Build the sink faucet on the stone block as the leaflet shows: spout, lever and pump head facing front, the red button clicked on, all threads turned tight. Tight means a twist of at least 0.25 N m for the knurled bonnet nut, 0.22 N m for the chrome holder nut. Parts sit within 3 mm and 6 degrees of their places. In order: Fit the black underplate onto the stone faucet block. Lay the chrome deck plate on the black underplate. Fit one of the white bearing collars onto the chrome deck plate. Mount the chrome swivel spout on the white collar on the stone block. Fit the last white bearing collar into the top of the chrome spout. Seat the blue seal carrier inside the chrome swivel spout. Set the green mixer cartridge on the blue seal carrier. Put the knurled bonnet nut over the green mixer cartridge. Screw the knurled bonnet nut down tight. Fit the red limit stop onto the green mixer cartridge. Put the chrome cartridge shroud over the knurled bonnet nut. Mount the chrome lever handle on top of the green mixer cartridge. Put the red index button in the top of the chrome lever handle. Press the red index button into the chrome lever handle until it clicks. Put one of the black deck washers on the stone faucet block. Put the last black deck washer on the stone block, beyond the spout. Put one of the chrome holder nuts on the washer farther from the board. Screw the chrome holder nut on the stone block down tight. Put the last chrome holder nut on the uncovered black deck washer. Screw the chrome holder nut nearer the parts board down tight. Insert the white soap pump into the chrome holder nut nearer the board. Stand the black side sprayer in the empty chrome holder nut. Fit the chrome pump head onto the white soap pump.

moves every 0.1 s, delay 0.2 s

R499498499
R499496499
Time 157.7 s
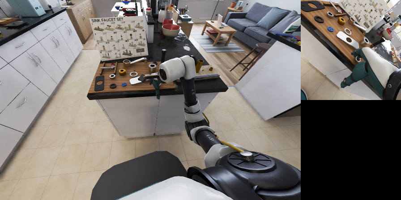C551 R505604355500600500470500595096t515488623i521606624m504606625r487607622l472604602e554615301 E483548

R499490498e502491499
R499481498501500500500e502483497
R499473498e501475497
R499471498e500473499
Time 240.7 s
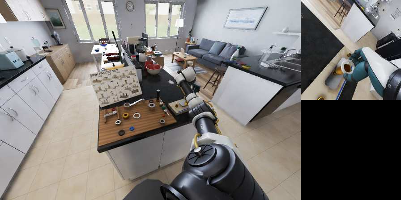C539 R582619429500600500585500553050t515512625i521579625m504577625r488573622l472590609e558587335 E458538

hold
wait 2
R500497497
hold
hold
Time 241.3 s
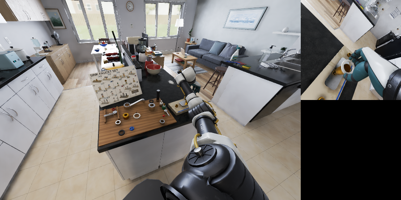C539 R582619429500600500585501553050t515512625i521579625m504577625r488573622l472590609e557587335 E458538

hold
R499504496
R499510494
R500511495501500499500
R500508496
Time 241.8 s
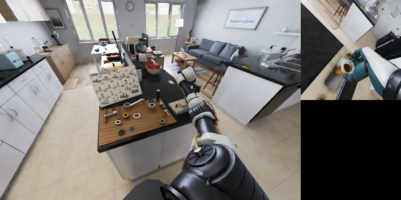C539 R582620428500600499585501553050t515512625i521579625m504577625r488573622l472590609e559588334 E458538

hold
R499500498
hold
hold
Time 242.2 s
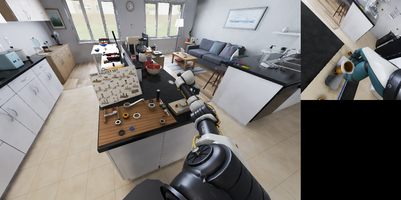C539 R582624427500600500585499553050t515512625i521579625m504577625r488573622l472590609e560590333 E458538

hold
R499509498
R499519498
R499526497
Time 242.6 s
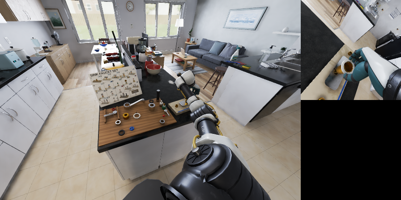C539 R582624428500600500585499553050t515512625i521579625m504577625r488573622l472590609e560590333 E458538

R500526497
R500524498
R499519498
R499513498
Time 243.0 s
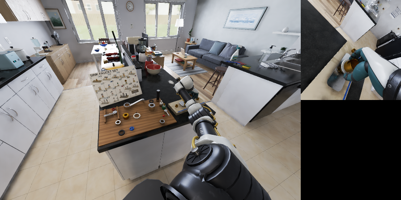C539 R582635427500600500585500553050t515513625i521579625m504577625r488573622l472590609e558593332 E458538

R499509497
R499503498
hold
hold
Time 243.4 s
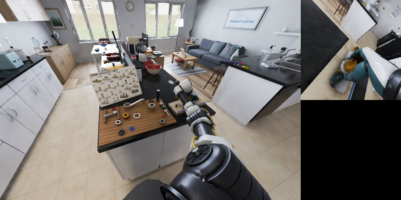C539 R582641428500600500585499553050t515512625i521579625m504577625r488573622l472590609e556595332 E458538

R500500498t501505499i500499500m500497499
Rt500502500m500499500
Rt500499500i500501500m500501500r500501500l500501500
Rt500497500i500504500m500504500r500504500l500503499
Rt500495500i500506500m500506500r500506500l500505498
Rt500492500i500507500m500511500r500513500
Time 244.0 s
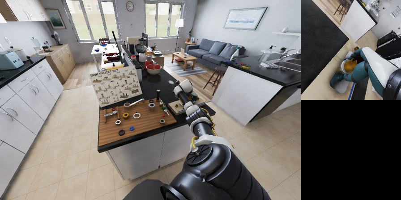C539 R582641428500600501585499553052t515511625i521579626m504578625r488573622l472590609e555595332 E458538

Rt500492500m500511500r500512500l500501500
Rt500493500m500509500l500497501
R499497497t500496500m500506500
R499486497m500503500
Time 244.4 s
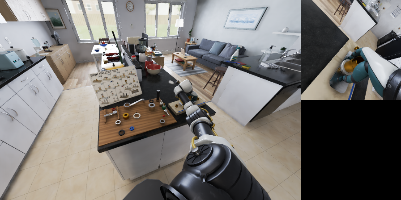C539 R582641428500600500585499553068t515504625i521587626m504588625r488586622l473593608e555595332 E458538

R500473498t500507500i500497500m500497500
R500459498t501516500i500493500m500493500
R499455497t500503500i500501500m500496500
R500459497t500498500
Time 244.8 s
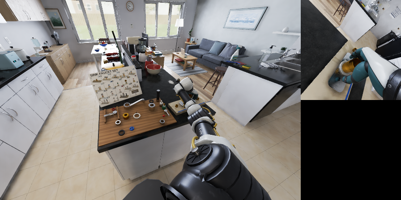C539 R582635428501600500585499553067t515505625i521585626m504590625r488588622l473590609e557594332 E458538

R500468498
R499482498
hold
hold
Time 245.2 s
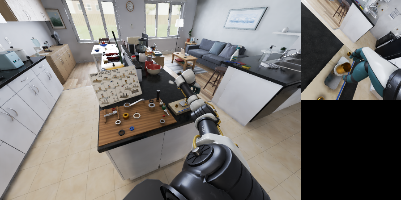C539 R582620428500600501585499553065t515507625i521587626m504587625r488588622l473590609e560589333 E458538

hold
Rt500499500i500501500
Rt500495500i501506500m500503500r500493499l500498501
Rt500489500i501509501m501510501r500472490l502481502
Rt500484499i502515500m502515501r501455467l506456489
Rt500486498i502510499m502515500r502462452l507450463
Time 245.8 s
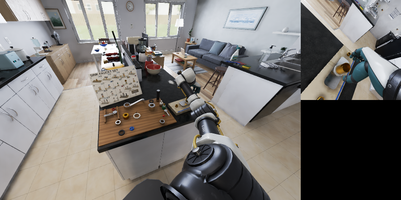C539 R582620428500600500585499553071t515504625i522591626m504589625r488584621l473589609e560588333 E458538

Ri501508498m501510499r502481461l503470451
Rr501496480
Rl499503485
Rr500500495l501502495
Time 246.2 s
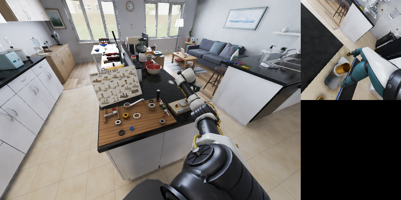C539 R582620428500600500585499553096t515488623i523604625m506605625r490540573l479536568e560588333 E458538

Rl501501498
R495498498500498500500t500510501i500486501m500490500
R484496497500493500500m500488500
R469494495500487500500i500493501m500488500
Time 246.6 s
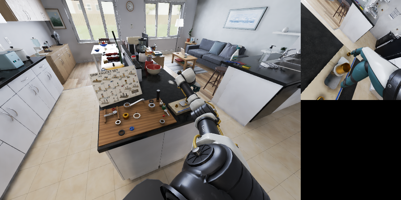C539 R581620428500600500585499553096t515488623i523605624m506606625r490540567l479539560e560588333 E458538

R456492494500482500500t500506500i500497500m500495500
R447491494500478500500t500504501m500499500r500501499
R443491494500476501500t500510501i500493500m500498500r500501498l500500499
R442492494499476501500t500504500i501500500r500500499l500499500
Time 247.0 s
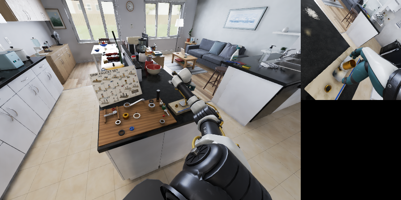C539 R568618426501600500573499568078t515499624i523593626m506593625r490540567l479539560e563590331 E458538

R442492494499476501500t500508500i500499500m500496500r500500499l500500499
R443491495500477500500t500497500i500502500m500499500r500500501l500500501
R443491495500477500500t500496500i500501500
R442492495500476501500
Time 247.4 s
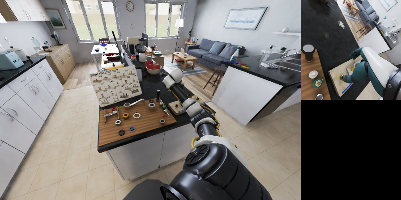C539 R542615424501600500543500590068t515507625i523590626m506590625r490540565l479539559e558596330 E458538

R443492495500476501500
R443495494500476501500
R443499494500477500500
R443504494500477500500
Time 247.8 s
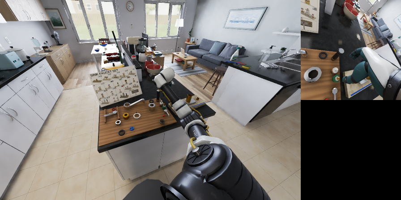C539 R522613423500600500514500599073t515502625i524591626m506591625r490540566l478539560e549600332 E458538

R443509494500477500500
R445514494500477500500
R447516494500477501500
R447517495500478501500
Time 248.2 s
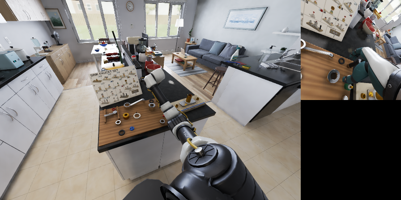C539 R499616421501600500482501598073t515502625i524591626m506591625r490540566l478539560e533604332 E458538

R446518495501478501500
R446518494501478500500
R446517494500477500500
R447517494500478500500
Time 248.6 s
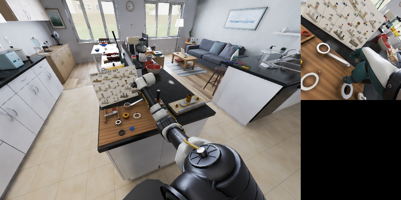C539 R474625419501600500448500586073t515502625i524591626m506591625r490540566l478539560e515605330 E458538

R449517494500479501500
R454515494501481501500
R463511495501485501500
R476506496501490500500
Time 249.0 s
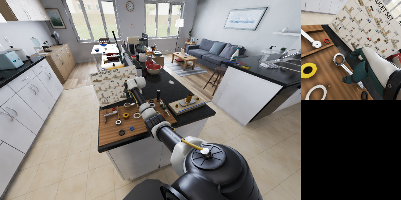C539 R454632418500600499425501567073t515502625i524591626m506591625r490540566l478539560e501600330 E458538

R489501497500495500500
hold
hold
hold
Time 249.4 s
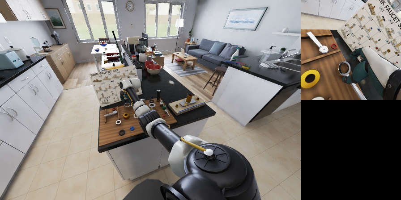C539 R448635417501600500419501559073t515502625i524591626m506591625r490540566l478539560e497596331 E458538

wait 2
R501499499
hold
R501498499
hold
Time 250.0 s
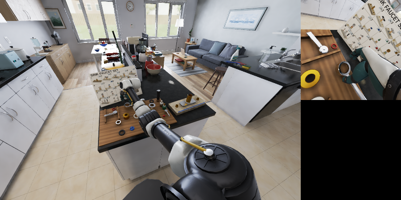C539 R448635417500600500419500559073t515502625i524591626m506591625r490540566l478539560e497596331 E458538

hold
R499507498501501500500
R499516498
R499522497
R500518498
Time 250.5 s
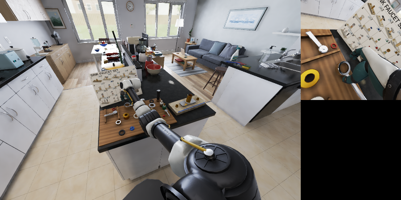C539 R448637417500600500420500560073t515502625i524591626m506591625r490540566l478539560e497597330 E458538

R500514498
R500510498
hold
hold
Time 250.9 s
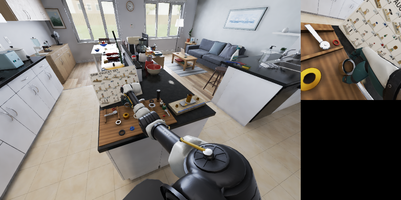C539 R448644417500600500420500560073t515502625i524591626m506591625r490540566l478539560e497597330 E458538

hold
R500498498
hold
Rt500504500i500496500m500495500
hold
Rt500504500i500496500m500495500
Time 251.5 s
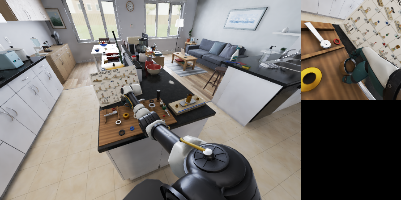C539 R448646417500600500420500560072t515503625i524590626m506590625r490540566l478539560e497598330 E458538

Rt500504500i500496500m501495500
Rt500504500i500496500m501495500
Ri500496500m500495500
Rt500504500i500495500m500495500
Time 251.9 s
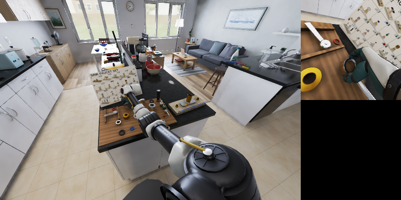C539 R448646417500600500420500560062t515507625i524585626m506584625r490540566l478539560e497598330 E458538

Rt500504500i500495500m500495500
Rt500504500i500495500m500495500
Rt500499500i500495500m500495500
Ri500495500m499500500
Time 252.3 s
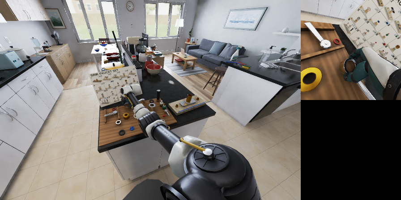C539 R448646417500600500420500560053t515511625i524580626m506578625r490540566l478539560e497598330 E458538

Rt500511499i500495499m500495499r500500499l500500499
Rt501525496i499491498m500490497r500500497l501500497
Rt502534492i499486497m500485495
Rt503532493r500500497
Rt503533492i498483497m499483495r500500497l501500497
hold
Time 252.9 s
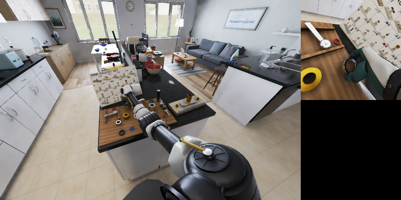C539 R448646417500600500420500560048t515513624i524577625m506576625r490540564l479539558e497598330 E458538

Rr500500497
Ri498483497r500500497l500500498
hold
Rr500501497l500500498
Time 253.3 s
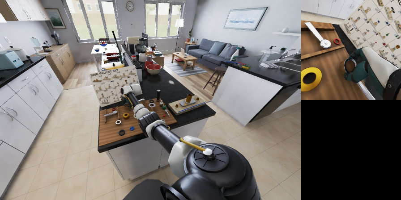C539 R448646417500600500420500560048t515513624i524577625m505575625r490540561l479539555e497598330 E458538

hold
R499497498
Rr499501499l500501499
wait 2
R500484498r500501499l500501499
R500471498
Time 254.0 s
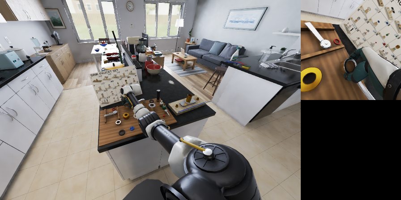C539 R447646417500600500420500560048t515513624i523577625m505575625r490541557l479540552e497598330 E458538

R500462498
R500460498500501500500
R503458499500502500500
R509457499500503500500
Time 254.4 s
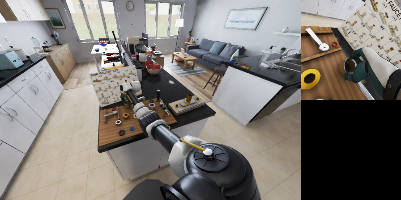C539 R447637417500600501420500560048t515513624i523577625m505575625r490542556l478541551e497597330 E458538

R521460500500506499500
R532464501500510499500
R544475502499514499500
R552486503499516499500
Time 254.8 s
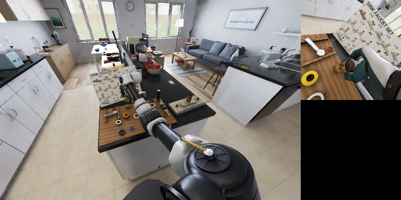C539 R451621417500600501423499564048t515513624i523577625m505575625r490542556l478541551e499595332 E458538

R557494503500518498500
R558497503500519498500
R559498503500519498500
R559497503500519498500
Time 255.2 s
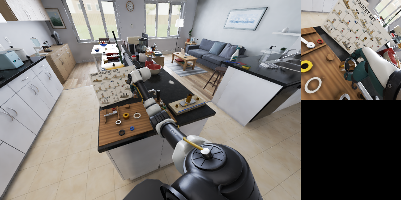C539 R471615419501600500439501579048t515513624i523577625m505575625r490542556l478541551e512600333 E458538

R558497503500519498500
R559497503500519498500
R559498504499519498500t501533492m501484495r500501499l500501500
R560498504499519498500
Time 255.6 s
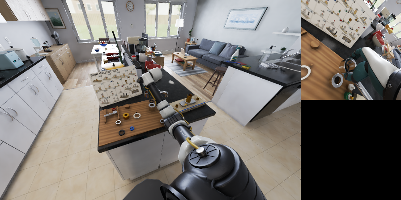C539 R498615421503600500466502594048t515513624i523577625m505575625r490542556l478541551e535603333 E458538

R560498503499519498500
R560497503500519498500
R560497503500519498500
R560497504499519498500
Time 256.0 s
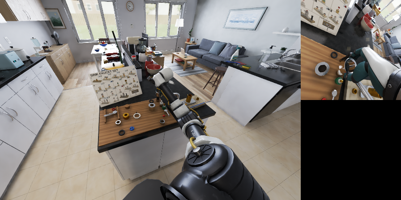C539 R519615423505600497488503599048t514513624i524577625m507576625r490543556l478542551e548599332 E458538

R559498503499519498500
R558498503499519498500
R559497503499519498500
R559497503499519499500
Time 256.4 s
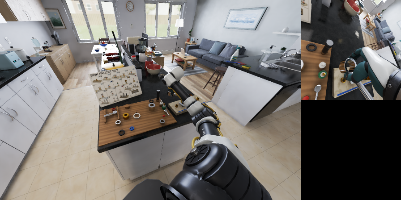C539 R543615425506600495515504599048t514513624i524577625m507576626r490543556l478542551e563592330 E458538

R559497503499519499500
R555498503499518498500
R544498502499514498500
R530498500499510499500
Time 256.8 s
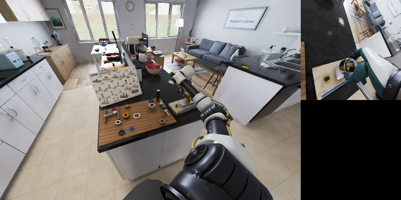C539 R567615427505600492541505591048t514513624i524577625m507576626r490543556l478542551e570584330 E458538

R516497499500506499500
Rt503533492
hold
hold
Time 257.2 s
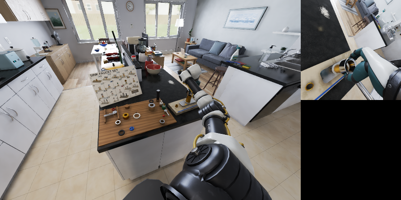C539 R581615428504599490555506583048t514513624i524577625m507576626r490543556l478542551e567583332 E458538

hold
hold
R499499496
hold
hold
